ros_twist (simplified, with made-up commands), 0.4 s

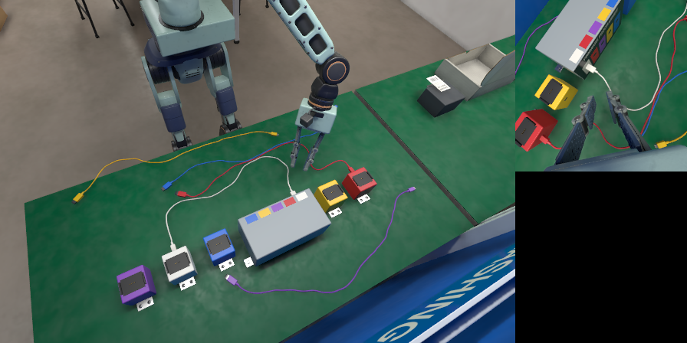R 623 145 90, 28 -28 -92, -70 -72 0, 27. Base. Camera 941 -195 764, -44 26 -86, 44 90 5

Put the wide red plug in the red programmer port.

twist: {linear: {x: -0.031, y: -0.158, z: -0.006}, angular: {x: 0.02, y: 0.02, z: -0.73}}
gripper: {position: 0.027}
cmd_vel: {linear: {x: 0.000, y: 0.000}, angular: {z: 0.000}}
